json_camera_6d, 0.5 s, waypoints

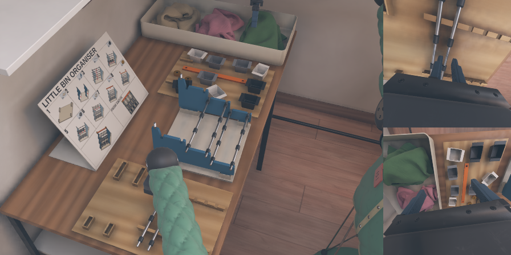R 247 -434 1568, 1 69 73, -18 72 -68, 110. L -76 237 1216, 1 69 73, 94 25 -24, 22. Camera 1105, 0 -69 -73
{"right": {"position": [0.247, -0.434, 1.568], "rotation": [0.984, 0.124, -0.126, -0.177, 0.716, -0.675], "gripper": 0.110}, "left": {"position": [-0.076, 0.237, 1.216], "rotation": [0.351, -0.683, 0.640, 0.936, 0.252, -0.245], "gripper": 0.022}}

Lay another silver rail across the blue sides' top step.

{"right": {"position": [0.246, -0.434, 1.569], "rotation": [0.984, 0.125, -0.127, -0.178, 0.716, -0.676], "gripper": 0.110}, "left": {"position": [-0.077, 0.259, 1.238], "rotation": [0.352, -0.683, 0.640, 0.936, 0.252, -0.245], "gripper": 0.022}}
